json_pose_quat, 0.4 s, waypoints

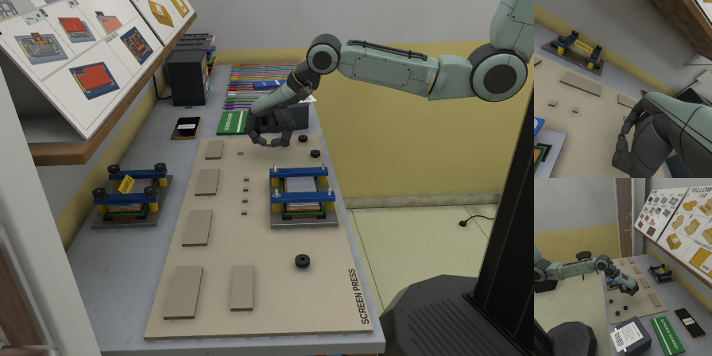R 540 -294 46, 2 -1 -100, 75 -66 2, 3, tips 23 40 129, 24 70 131, 8 53 79, -14 51 70. Base. Camera 853 602 504, -28 -82 -50, -94 34 -3
{"arm": {"position": [0.540, -0.294, 0.046], "rotation": [0.009, 0.912, 0.411, 0.005], "gripper": 0.003, "thumb": [0.023, 0.040, 0.129], "index": [0.024, 0.070, 0.131], "middle": [0.008, 0.053, 0.079], "ring": [-0.014, 0.051, 0.070]}, "base": [0.000, 0.000, 0.000]}

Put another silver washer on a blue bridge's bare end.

{"arm": {"position": [0.515, -0.227, 0.064], "rotation": [0.007, 0.962, 0.275, 0.003], "gripper": 0.000, "thumb": [0.023, 0.045, 0.127], "index": [0.025, 0.065, 0.128], "middle": [0.008, 0.054, 0.077], "ring": [-0.013, 0.051, 0.068]}, "base": [0.000, 0.000, 0.001]}
